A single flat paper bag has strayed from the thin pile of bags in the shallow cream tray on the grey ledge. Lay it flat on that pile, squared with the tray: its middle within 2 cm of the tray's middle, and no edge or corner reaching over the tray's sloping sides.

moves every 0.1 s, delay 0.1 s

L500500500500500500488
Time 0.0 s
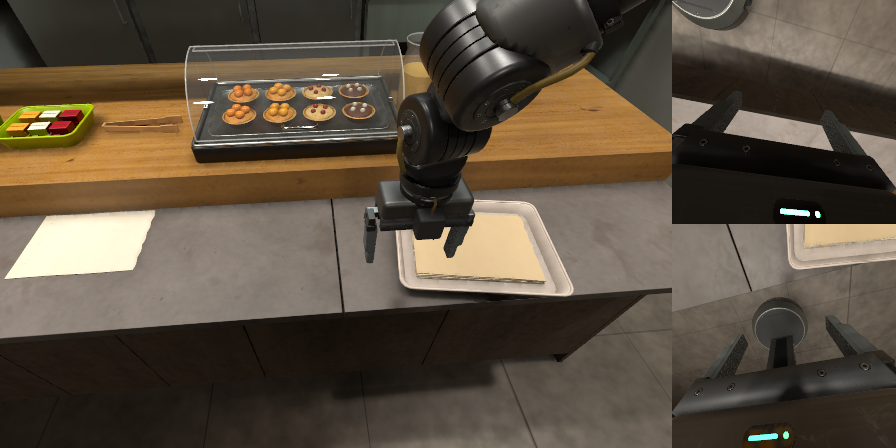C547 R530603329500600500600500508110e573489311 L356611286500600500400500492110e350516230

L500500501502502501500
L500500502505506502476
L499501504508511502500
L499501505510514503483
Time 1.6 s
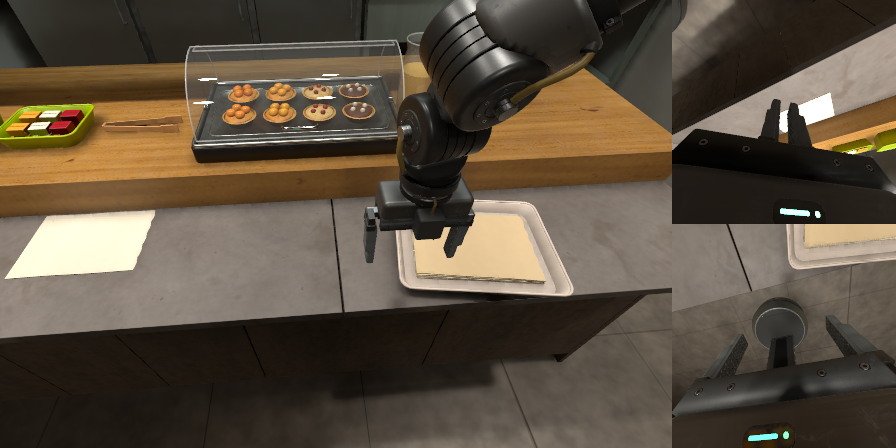C547 R530603329500600500600500508110e573489311 L350620302504589546423473558012e347528215

L495514529507518505500
L496513530507518505500
L497512533507519506500
L498512534507519506500
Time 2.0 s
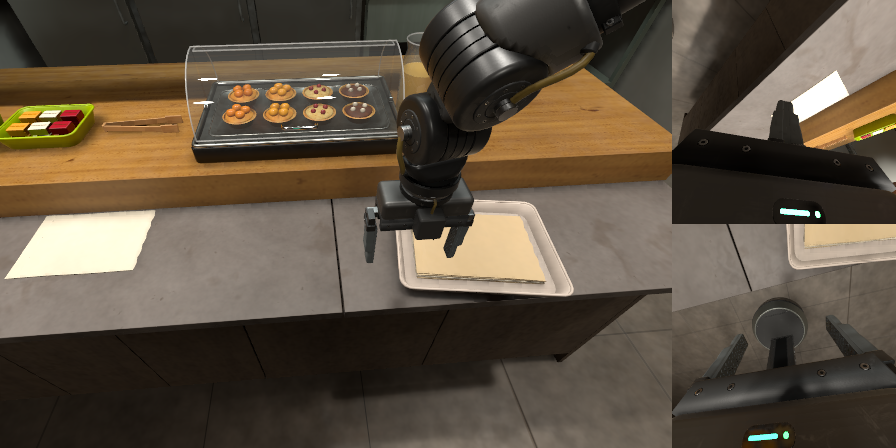C547 R530603329500600500600500508110e573489311 L348625314510584553442462572000e344538221

L499511536506518506500
L500510537506518506500
L501509538506518506500
L502509539506518507500
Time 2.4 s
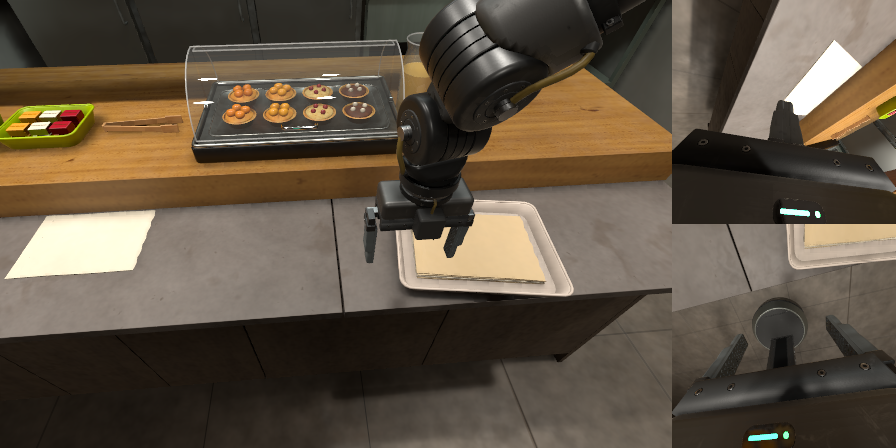C547 R530603329500600500600500508110e573489311 L348629328518581556465452580000e343555230

L504508540506518507500
L505508541506518507500
L507508541506518507500
L508509541506517507500
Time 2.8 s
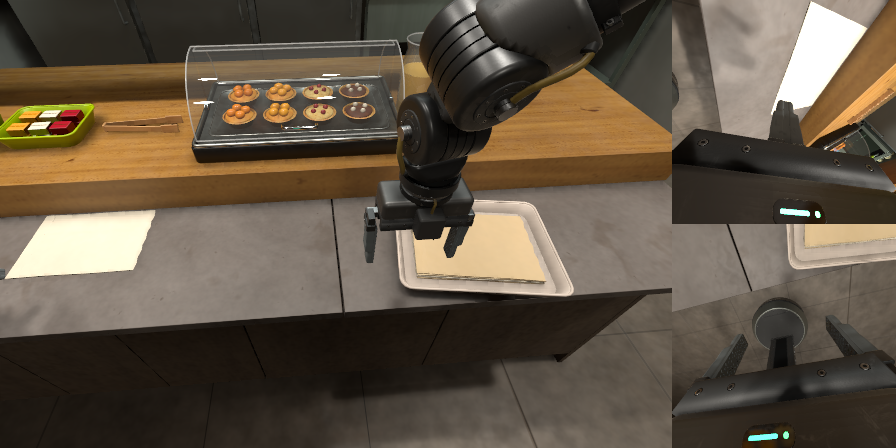C547 R530603329500600500600500508110e573489311 L349633344525578557490443582000e346571244

L509510541507517508500
L509511541507517508500
L509514541506517509500
L509518540506517510500
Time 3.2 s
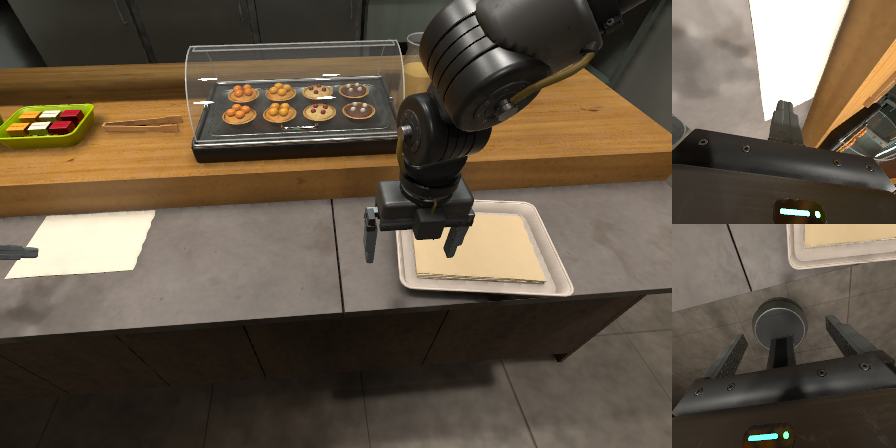C547 R530603329500600500600500508110e573489311 L353637360531576557515437576000e352577263

L508524538505516510500
L505529533504513509500
L503530526503508507500
L501529517502504505500
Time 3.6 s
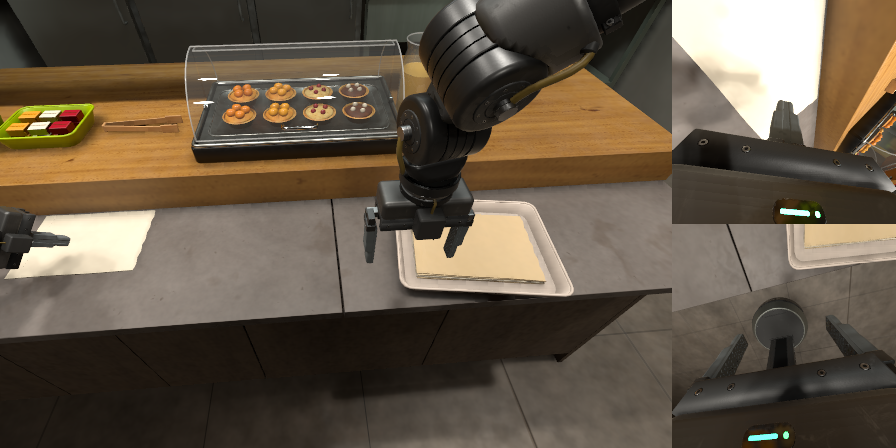C547 R530603329500600500600500508110e572489311 L355648373533576556535435567000e364578283

L499520509
L498509503
hold
hold
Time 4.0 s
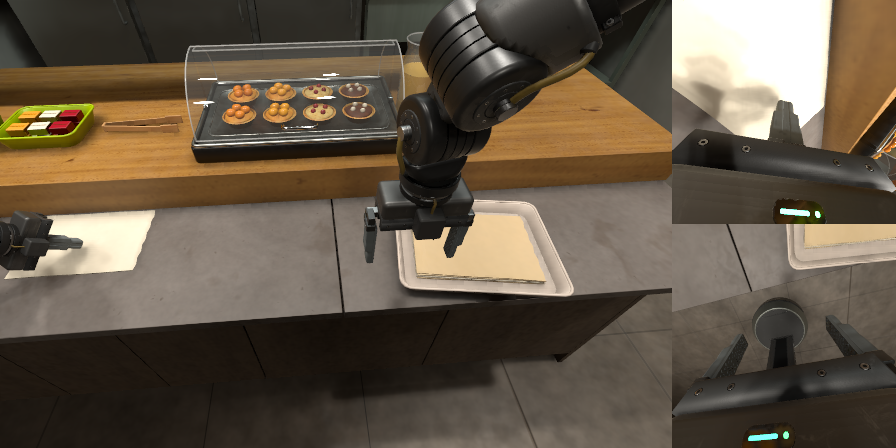C547 R530603329500600500600500508110e572489311 L355653375532576556538435567000e368579289

hold
L500502500
L500507500
L500512500
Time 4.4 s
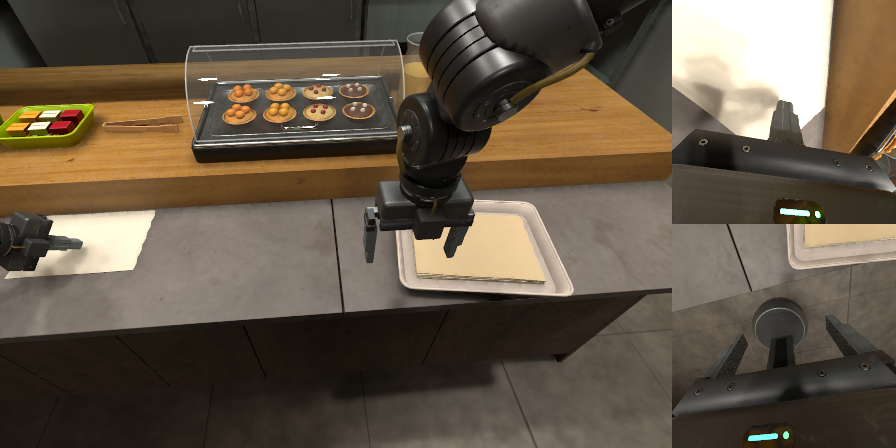C547 R530603329500600500600500508110e573489311 L355654375531576556537436567000e369580289

L500512500
L500510500
L501509500
hold
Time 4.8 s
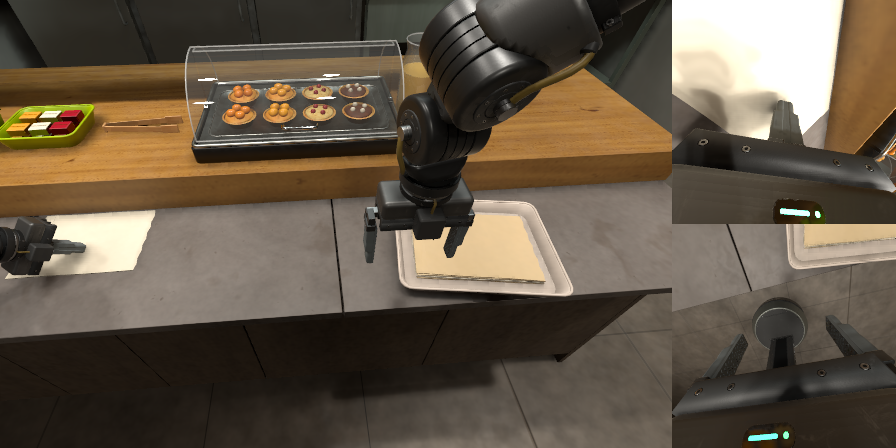C547 R530603329500600500600500508110e572489312 L354657376531576557537435566000e372581293

hold
L502508498
L508509490498500500500
L515509480
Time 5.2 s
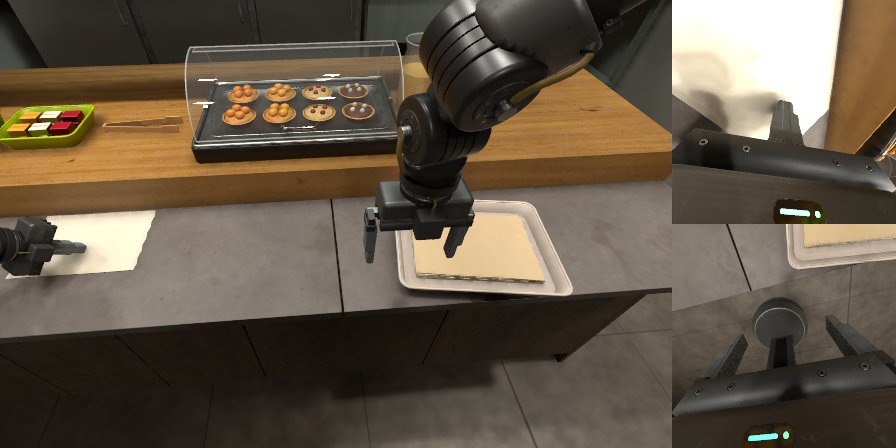C547 R530603329500600500600500508110e572489312 L355657376531576557537435566000e371581292

L521509469
L524510463
L526510461
L527509461
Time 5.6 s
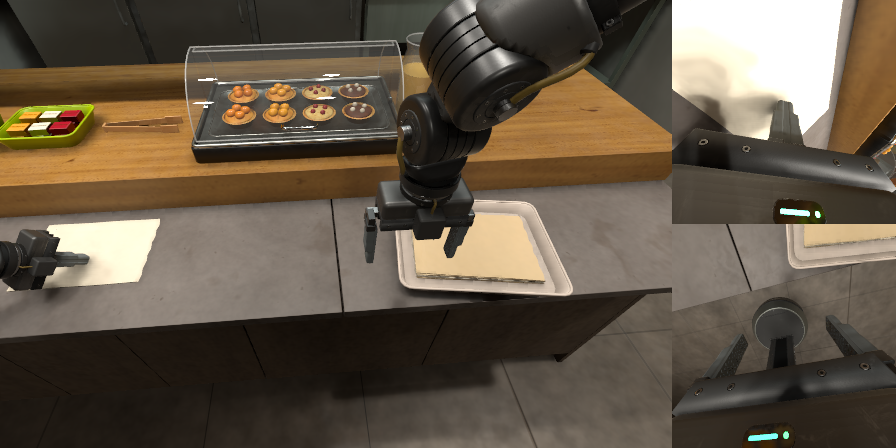C547 R530603329500600500600500508110e572489312 L363656364530576558537435566000e358590267

L527509461
L526510461
L527511461
L527511460
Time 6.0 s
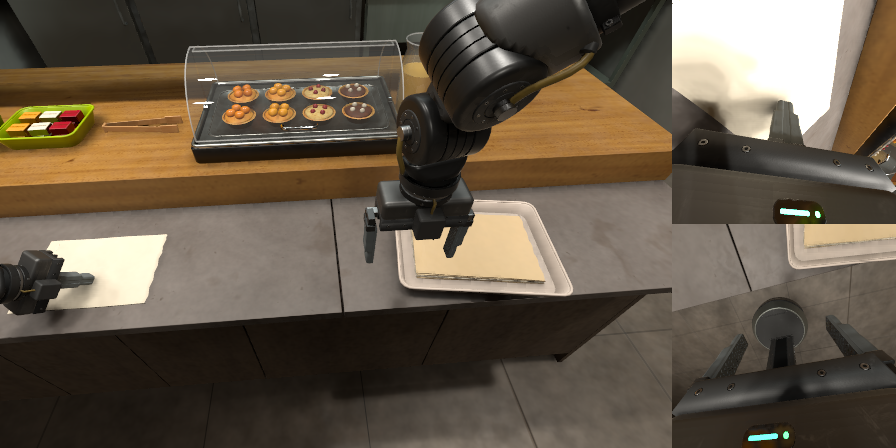C547 R530603329500600500600500508110e572489312 L372656351530576557538435566000e353590251

L527512460
L526511462
L525511464
L521511469
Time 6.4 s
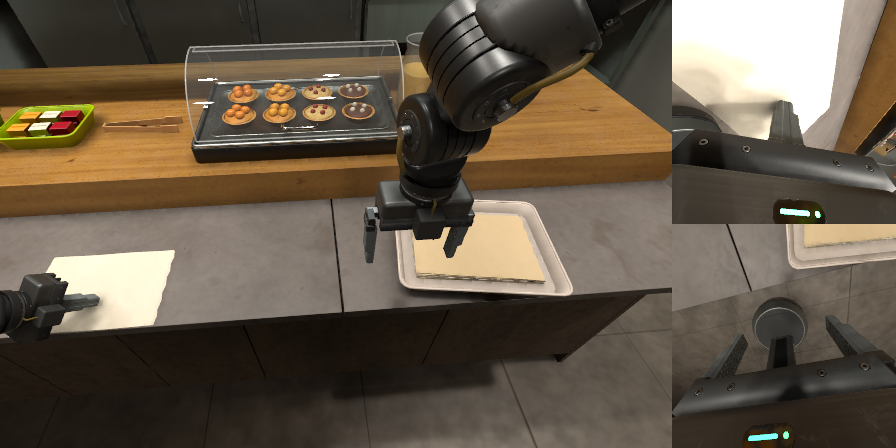C547 R530603329500600500600500508110e572489312 L381656339530575558537434566000e349586240

L514511479
hold
hold
hold
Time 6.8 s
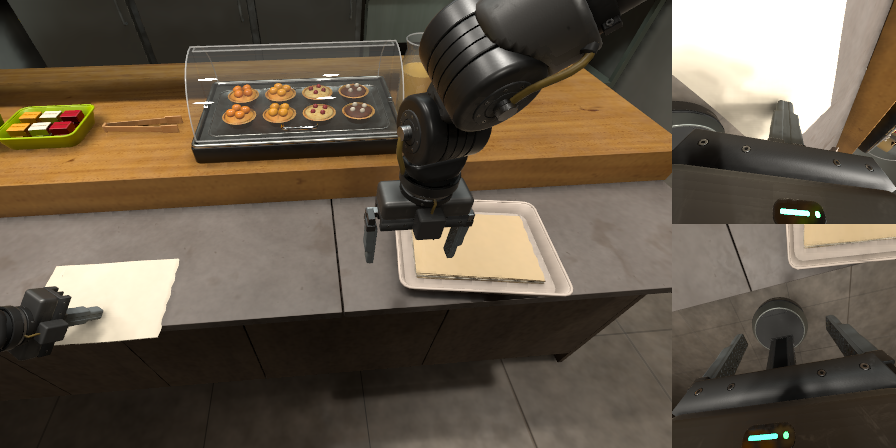C547 R530603329500600500600500508110e572489312 L384657334531575558537434566000e349584237

L500500500499500500500
L500495500498501500500
L499491499498501499510
L493491493502500495507
L485494486506498492509
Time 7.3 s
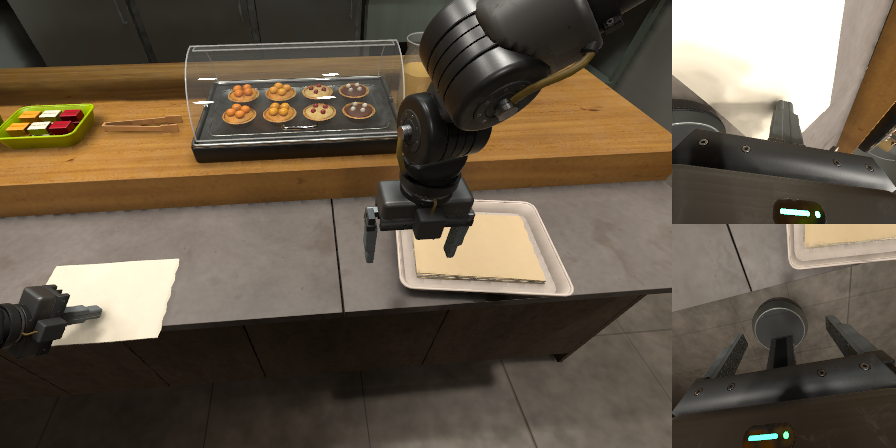C547 R530603329500600500600500508110e573488311 L384654334532576557537435566006e348582235

L478497480509497489500
L475496478512497487509
L473496477513497485500
L473496477513497485505
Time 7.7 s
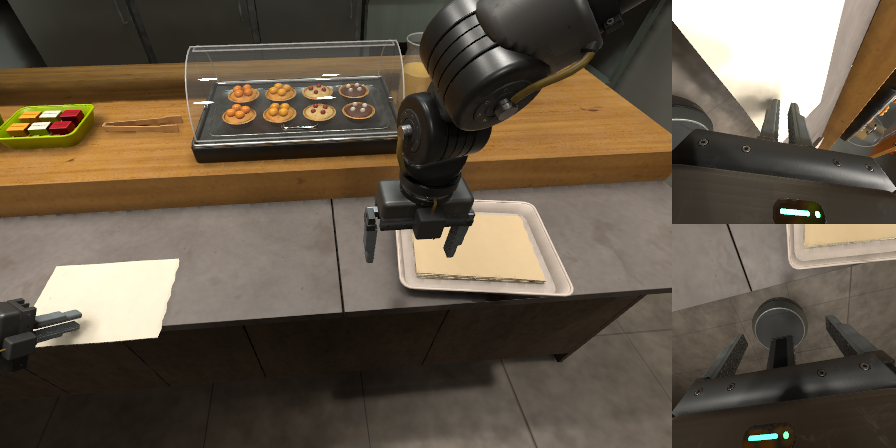C547 R530603329500600500600500508110e573489311 L375653327540562567523422558013e345573226

L473496477513497486500
L474496477513497486504
L475496478512497487500
L479497481510497488500
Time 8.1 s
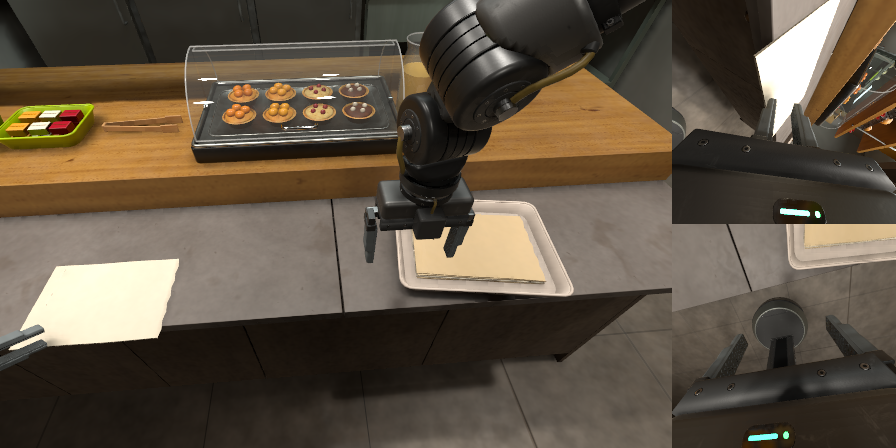C547 R530603329500600500600500508110e573489311 L365651318548541578505411545022e346573221

L487498488507498493500
L495499495
hold
hold
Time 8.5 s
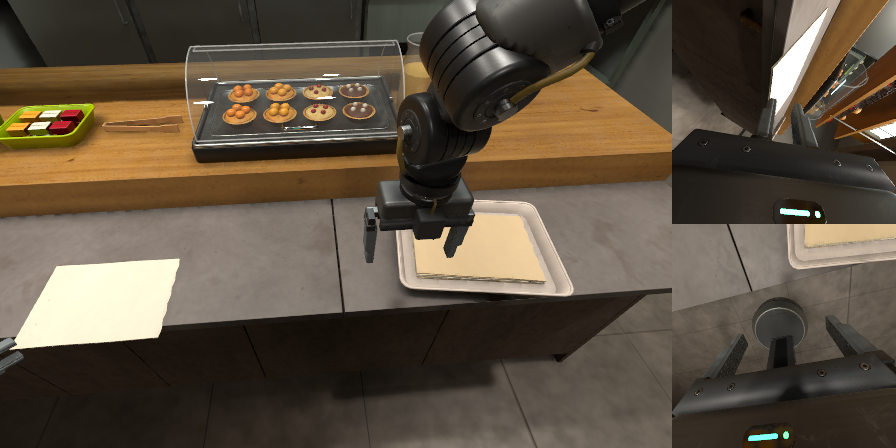C547 R530603329500600500600500508110e573489311 L360650313549531581497407538022e347577218

hold
L499505500505500500504
L498509500511500500510
L499514500517500501500
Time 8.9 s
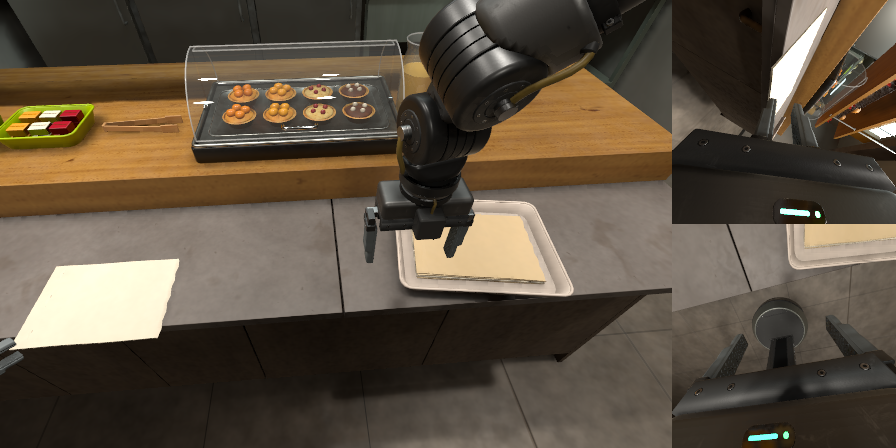C547 R530603329500600500600500508110e572489311 L360651313549528583497406534030e349583217

L499514501519500501500
L503514506518499501500
L506510511515499501500
L509507515512500501500
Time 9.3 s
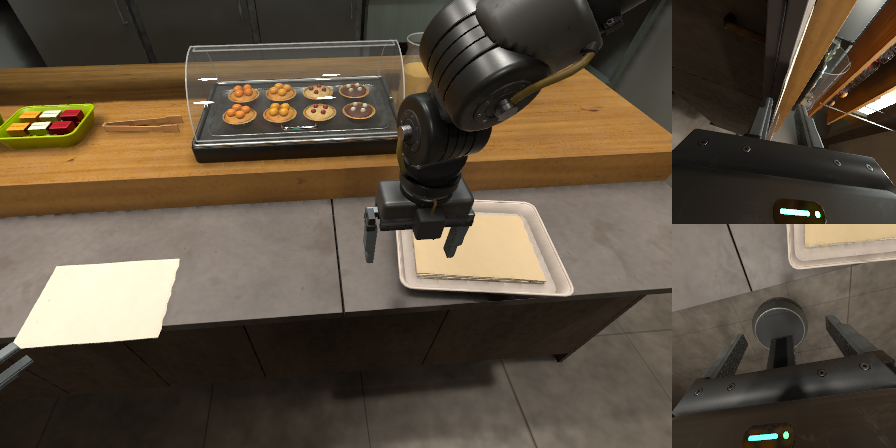C547 R530603329500600500600500508110e573489311 L360657315548508587498401510032e358601217

L508504514508500501503
L505502509505500501500
L502500503
hold
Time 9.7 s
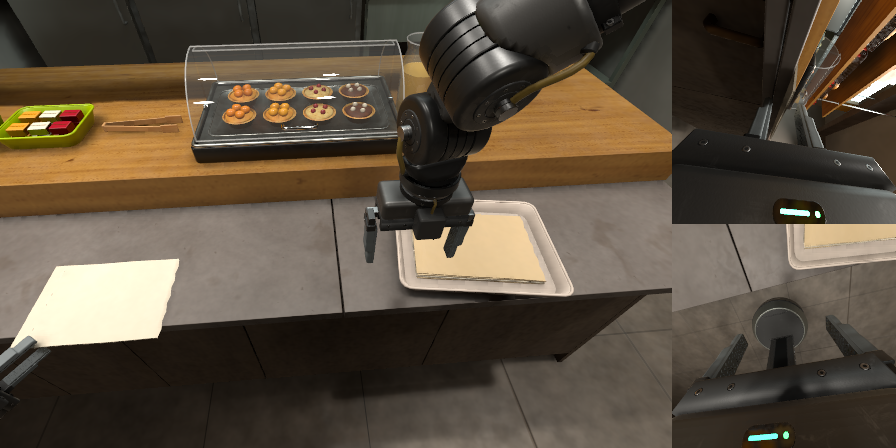C547 R530603329500600500600500508110e573489311 L363658319548500587500400500035e361607220

L500499500500500500465
L500500500
hold
hold
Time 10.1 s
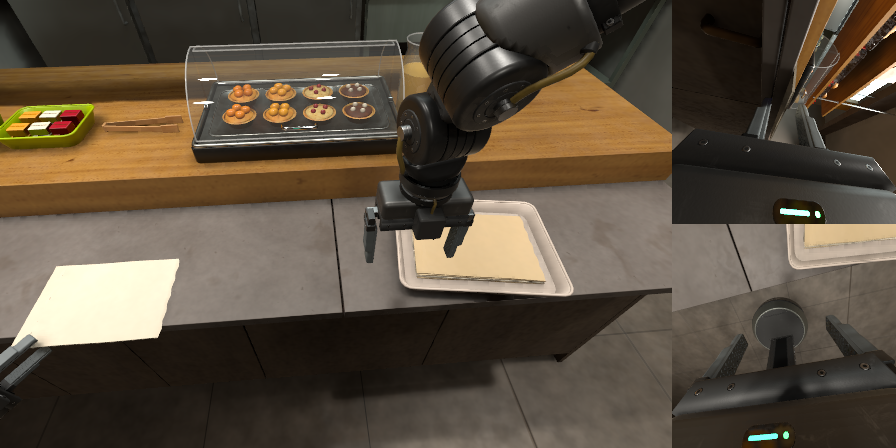C547 R530603329500600500600500508110e573489311 L363658319548500587500400500026e361607220

hold
hold
hold
hold
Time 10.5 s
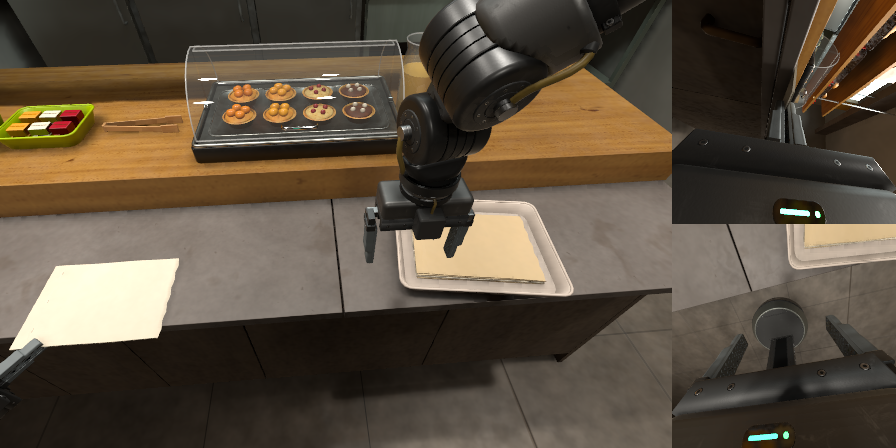C547 R530603329500600500600500508110e573489311 L363658319548500587500400500002e361607220

hold
Le498498506
Le497497510
Le497498512
Le499499512
